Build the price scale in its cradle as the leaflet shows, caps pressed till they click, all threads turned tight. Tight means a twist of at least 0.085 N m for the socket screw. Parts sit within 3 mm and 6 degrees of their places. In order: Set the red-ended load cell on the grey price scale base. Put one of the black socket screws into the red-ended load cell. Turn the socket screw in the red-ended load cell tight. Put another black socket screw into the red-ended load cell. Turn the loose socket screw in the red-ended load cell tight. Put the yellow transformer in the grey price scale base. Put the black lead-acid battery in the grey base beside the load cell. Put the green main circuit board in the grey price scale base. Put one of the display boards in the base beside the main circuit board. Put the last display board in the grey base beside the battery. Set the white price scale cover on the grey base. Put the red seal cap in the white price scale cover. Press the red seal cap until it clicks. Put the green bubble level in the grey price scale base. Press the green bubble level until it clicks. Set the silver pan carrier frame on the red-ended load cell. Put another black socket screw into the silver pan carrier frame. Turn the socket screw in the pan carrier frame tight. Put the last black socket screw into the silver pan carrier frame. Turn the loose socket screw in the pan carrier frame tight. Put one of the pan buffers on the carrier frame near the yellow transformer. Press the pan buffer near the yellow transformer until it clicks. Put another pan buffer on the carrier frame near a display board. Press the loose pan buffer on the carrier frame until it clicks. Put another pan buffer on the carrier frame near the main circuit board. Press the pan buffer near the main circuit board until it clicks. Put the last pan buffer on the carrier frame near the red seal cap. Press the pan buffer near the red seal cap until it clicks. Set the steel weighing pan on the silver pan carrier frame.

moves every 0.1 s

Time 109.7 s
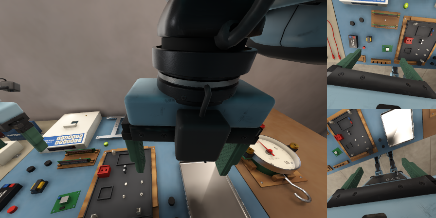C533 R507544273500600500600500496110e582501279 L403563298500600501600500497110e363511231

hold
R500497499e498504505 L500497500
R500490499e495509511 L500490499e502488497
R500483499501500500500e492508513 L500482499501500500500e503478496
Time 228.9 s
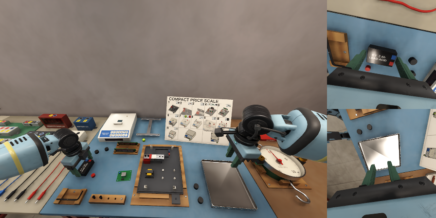C533 R569608315500600500502500600033e631556270 L393645331500600500507500600077e364571263

L500500500500500500460
L500500500500500500490
L500500500500500500490
L500500500500500500490
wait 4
L501492500
L504484501500501500500
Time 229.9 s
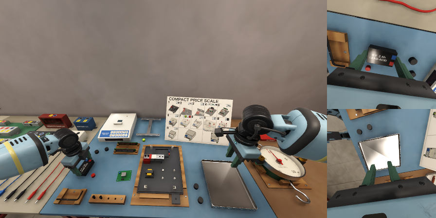C533 R569608315500600500502500600033e631556270 L394645331500600500508500600075e364571263

L515477504501506499500
L528477506500512499500
L541481508500517500500
L548486510500521500500
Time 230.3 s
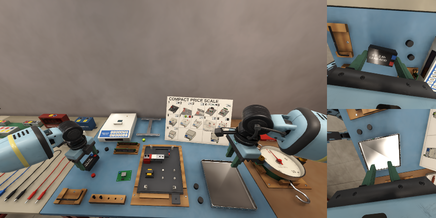C533 R569608315500600500502500600033e631556270 L405636334500600500523500597075e367570267

L552489510500522500500e521503529
L553489511500522500500e524502531
L552489511500522500500e527502530
L552490510500523500500e529503530
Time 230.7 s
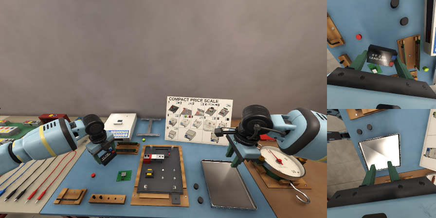C533 R569609315500600500502500600033e631556270 L427631338500600500554500584075e377572281

L553489510500523499500e531501529
L553490510500522499500e534501529
L552488511501522500500e536498527
L552489510501522500500e539497526
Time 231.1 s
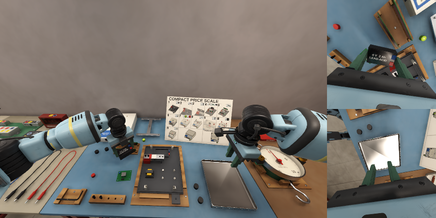C533 R569608315500600500502500600033e631556270 L450627343500600500579500561075e391572293

L552489510500522500500e541496524
L552489510500522499500e544495522
L552489511500522499500e545494519
L551489510500522500500e547493517
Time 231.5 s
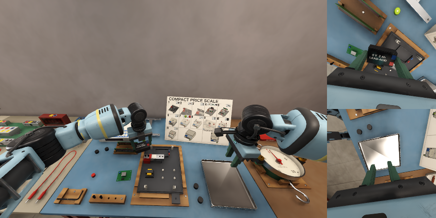C533 R569608315500600500502500600033e631556270 L473622348500600500595500531075e410570303

L551491509500521500500e548493514
L547492509501519499500e545493510
L536502508501515499500e537498505
L524515505501511500500e527505502
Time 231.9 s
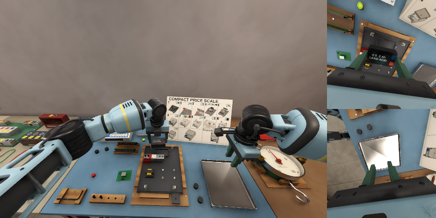C533 R569609315500600500502500600033e631556270 L492620352500600500600500503075e429568307

L512530502e515513499
L504538500500501500500e508518497
L500533500e504516496
L499521500e502510497
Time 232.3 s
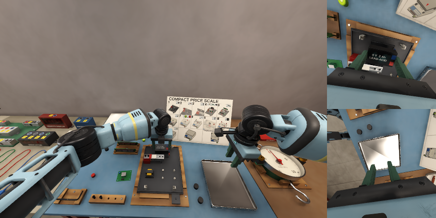C533 R569608315500600500502500600033e631556270 L496634352500600500600500498075e435574306

L499510500
L500503499
hold
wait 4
L500500500500501500500
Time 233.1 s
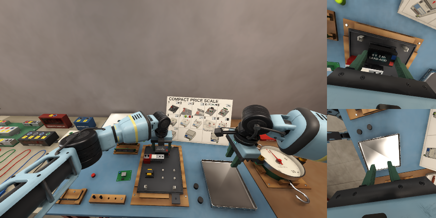C533 R569609315500600500502500600033e631556270 L496637353500600500600500499075e435575306

hold
L499502500
L499504500
L500505500
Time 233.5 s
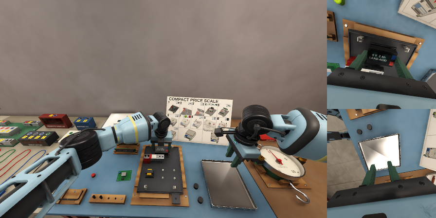C533 R569609315500600500502500600033e631556270 L495638353500600500600500498075e435576306

L501504500
hold
hold
hold
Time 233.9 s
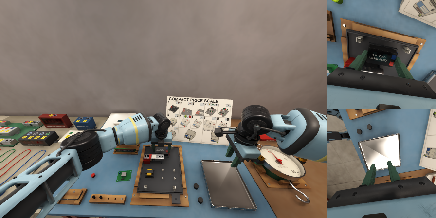C533 R569609315500600500502500600033e631556270 L495640353500600500600500498075e435576305

hold
hold
hold
L500502500
L500505500500500500510
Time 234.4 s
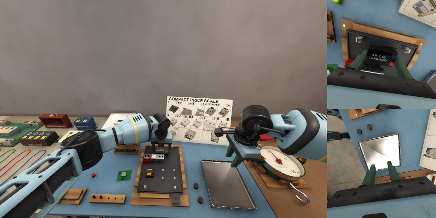C533 R569608315500600500502500600033e631556270 L495640353500600500600500498075e435577305

L500505500500500500508
hold
hold
L500499500
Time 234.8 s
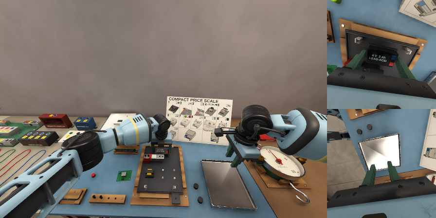C533 R569609315500600500502500600033e631556270 L496641353500600500600500498083e436577305

L500492500
L499484500
L496475498
L491471495500499500460
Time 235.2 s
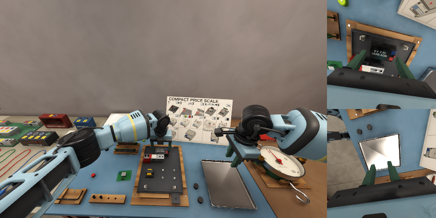C533 R569609315500600500502500600033e631556270 L494633352500600500600500498082e433575306

L480478488500498500460
L469489480500498500465e459496496
L461497475499498500500e452499492
L457499473499497500500e450501487
